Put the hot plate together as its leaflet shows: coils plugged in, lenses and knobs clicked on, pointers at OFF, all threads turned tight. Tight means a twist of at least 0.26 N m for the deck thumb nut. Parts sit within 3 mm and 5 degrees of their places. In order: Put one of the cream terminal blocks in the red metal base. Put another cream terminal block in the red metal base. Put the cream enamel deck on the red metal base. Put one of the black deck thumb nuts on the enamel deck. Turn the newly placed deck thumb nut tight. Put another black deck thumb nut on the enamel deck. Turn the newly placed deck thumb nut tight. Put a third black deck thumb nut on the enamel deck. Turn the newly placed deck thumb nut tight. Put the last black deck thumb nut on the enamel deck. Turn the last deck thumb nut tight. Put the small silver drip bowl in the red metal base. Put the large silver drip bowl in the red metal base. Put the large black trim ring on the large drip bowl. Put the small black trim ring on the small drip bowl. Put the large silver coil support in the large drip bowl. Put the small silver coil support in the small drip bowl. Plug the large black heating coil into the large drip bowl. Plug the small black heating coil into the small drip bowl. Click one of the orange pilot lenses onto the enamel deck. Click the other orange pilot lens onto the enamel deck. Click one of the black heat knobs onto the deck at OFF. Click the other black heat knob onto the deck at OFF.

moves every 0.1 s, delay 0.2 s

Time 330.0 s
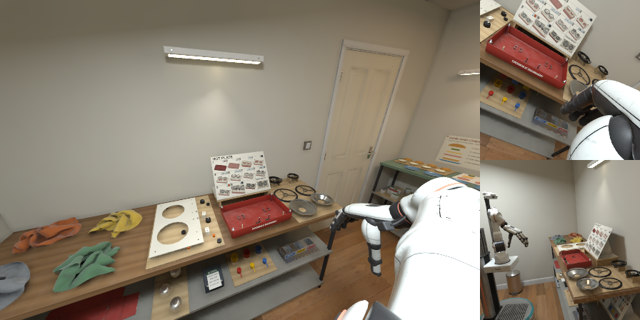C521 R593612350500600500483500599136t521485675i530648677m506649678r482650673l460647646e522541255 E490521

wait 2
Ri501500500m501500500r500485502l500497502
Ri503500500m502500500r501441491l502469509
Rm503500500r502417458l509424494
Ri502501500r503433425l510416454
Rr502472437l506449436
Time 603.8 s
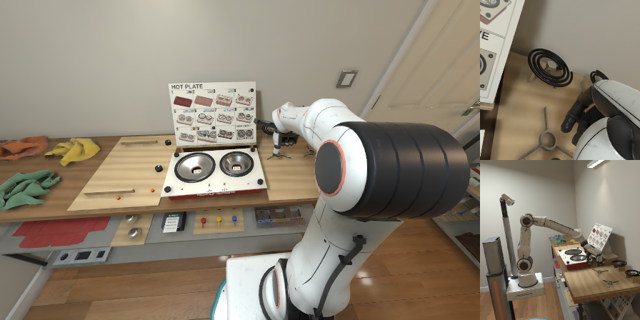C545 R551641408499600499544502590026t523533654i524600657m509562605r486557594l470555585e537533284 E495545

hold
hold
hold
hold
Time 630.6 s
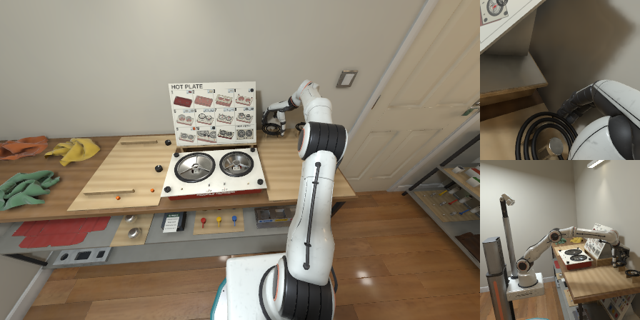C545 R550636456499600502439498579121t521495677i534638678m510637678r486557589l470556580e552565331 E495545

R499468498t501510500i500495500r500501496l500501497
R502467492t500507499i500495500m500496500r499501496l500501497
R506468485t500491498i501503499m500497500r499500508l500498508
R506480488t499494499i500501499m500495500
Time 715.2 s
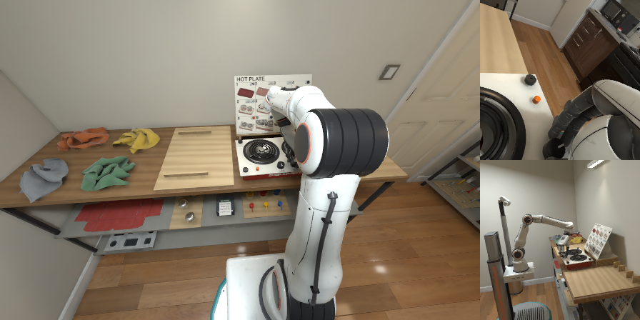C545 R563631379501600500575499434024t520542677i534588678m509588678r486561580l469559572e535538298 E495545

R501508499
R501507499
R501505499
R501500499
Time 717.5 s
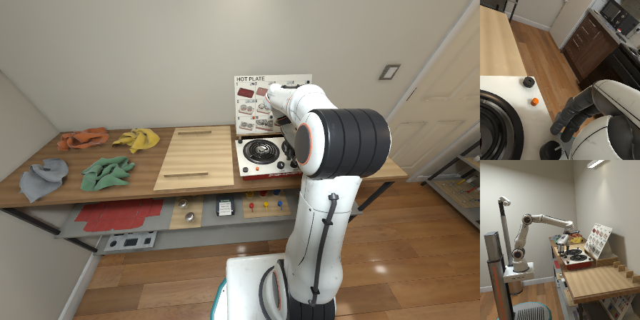C545 R563626379501600500576499435041t521535676i533598678m509598678r486557593l469556581e535537295 E495545

R503485496500469500500l501499501
R504487496500469500500l501499501
R504487496500469500500l501499501
R505486496501469500500
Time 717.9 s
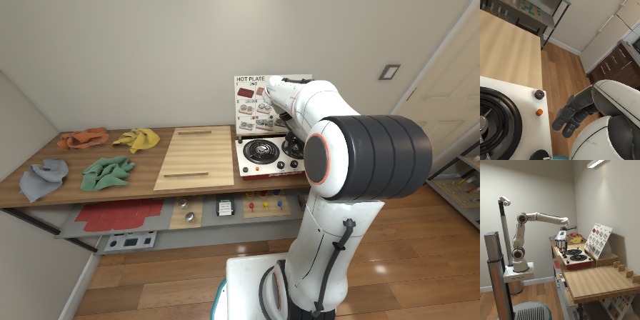C545 R564618378500600499596499472060t521526676i533607678m509607678r486557594l470556584e535532280 E495545

R505485496501469500500
R505484496501469500500
R506483496501469500500
R507482496501469500500
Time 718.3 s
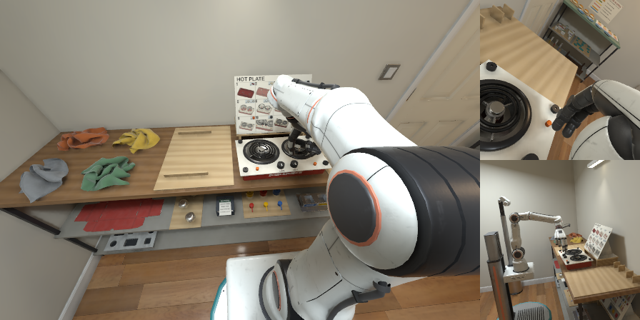C545 R566612377500600499598500520060t521525676i533607678m509607678r486557594l470555584e536531262 E495545

R507480495502469500500
R506480495502470500500
R506480496501472500500
R507481496501473500500
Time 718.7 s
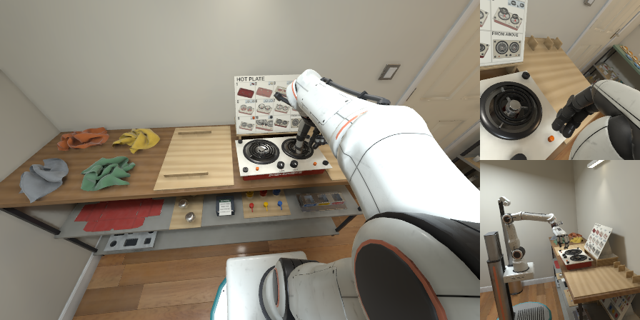C545 R568605376500600499581500558060t521525676i533607678m509607678r486557594l470555584e534532250 E495545

R507482496501474501500
R507481496501475501500
R506481497501476501500
R506480497501477501500
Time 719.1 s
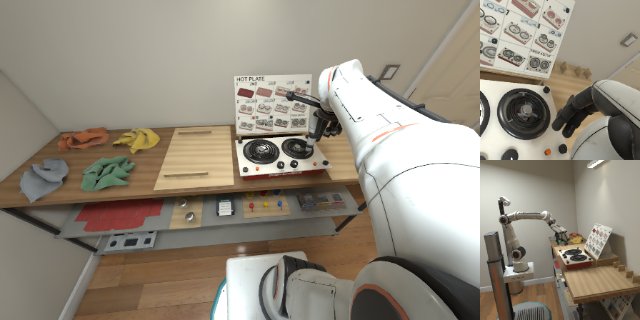C545 R571596374501600499546500589060t521525676i533607678m509607678r486557594l470555584e529533244 E495545

R507480497501476501500
R507480497501475501500
R507479497500475501500
R507480497500476501500
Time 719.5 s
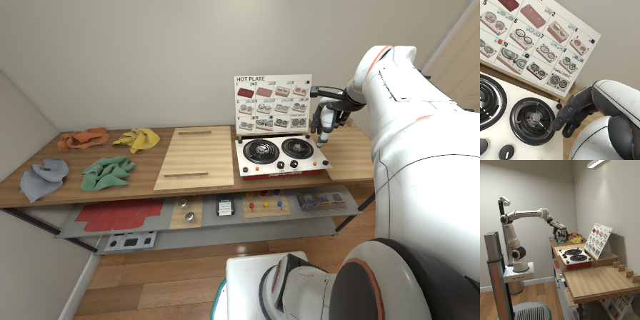C545 R574588373501600500511500599060t521525676i533607678m509607678r486557594l470555584e527533249 E495545

R506483497500479501500
R504488498499485501500
R502494499
hold
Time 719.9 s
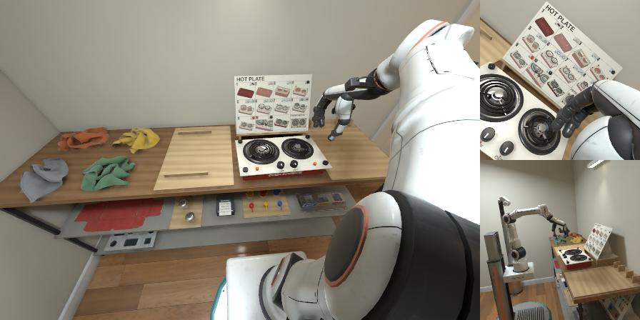C545 R577580371502600501477499597060t521525676i533607678m509607678r486557594l470555584e531531256 E495545

R500501500500500501500
R500500500
hold
hold
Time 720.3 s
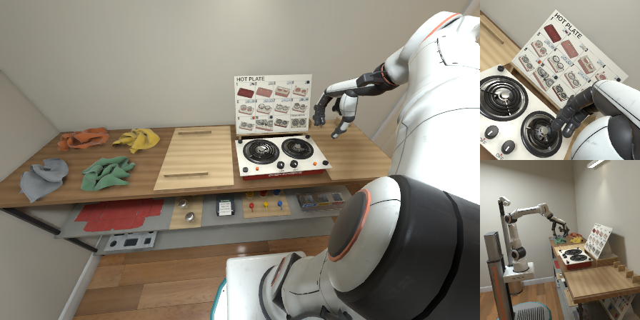C545 R577579371501600501474500596060t521525676i533607678m509607678r486557594l470555584e531531257 E495545

R500500499
hold
hold
hold
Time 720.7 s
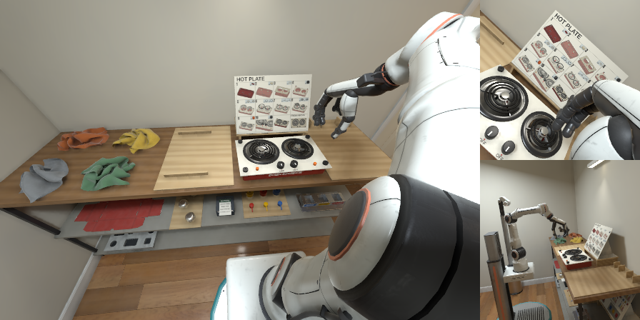C545 R577579371500600501474500597060t521525676i533607678m509607678r486557594l470555584e531531257 E495545

hold
hold
hold
hold
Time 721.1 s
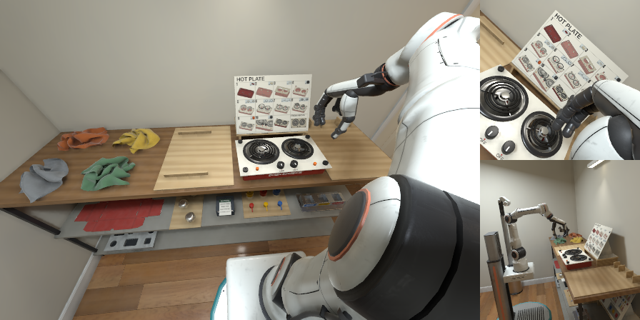C545 R577579371500600501474500597060t521525676i533607678m509607678r486557594l470555584e531531257 E495545

done
